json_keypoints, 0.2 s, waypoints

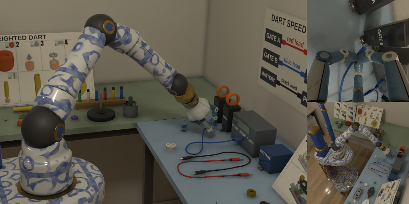R 701 164 37, 66 9 -75, 48 -81 33, 1, tips 0 -10 134, 5 3 131, -8 6 134. Base. Camera -169 -1089 722, 42 83 -37, 90 -44 3
{"arm": {"points": [621.9, 153.2, 126.3, 696.1, 172.5, 33.4, 706.2, 155.4, 40.2], "thumb": [0.0, -9.6, 133.6], "index": [5.0, 3.1, 130.9], "middle": [-8.0, 6.1, 134.0]}, "base": [0.0, 0.0, 0.000]}

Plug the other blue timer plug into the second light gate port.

{"arm": {"points": [622.8, 153.0, 127.5, 696.5, 172.4, 34.3, 706.2, 156.1, 40.8], "thumb": [0.0, -1.5, 128.4], "index": [-1.0, 0.0, 127.5], "middle": [1.0, -0.8, 126.7]}, "base": [0.1, 0.4, 0.000]}
